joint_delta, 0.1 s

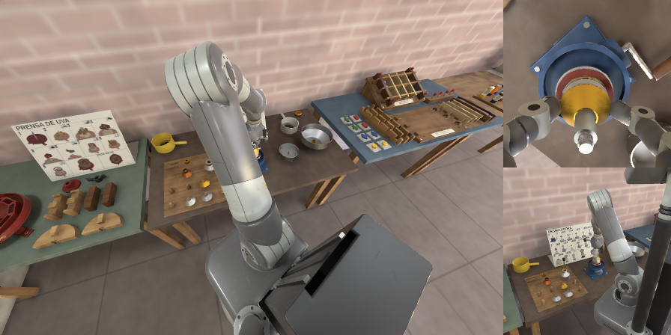R joints -2 30 -47 113 13 56 -9, 450 -300 134, 1 -3 -100, 41 -91 3, 51, tips 0 -40 176, 30 96 176, 0 34 178, -30 95 176. Torso joints 700. Base. Camera -4 108 792, 45 -39 -80, -65 -76 0

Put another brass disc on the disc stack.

R506507508506516483497485t500505499i500500500m500493498r500500500 B500500500
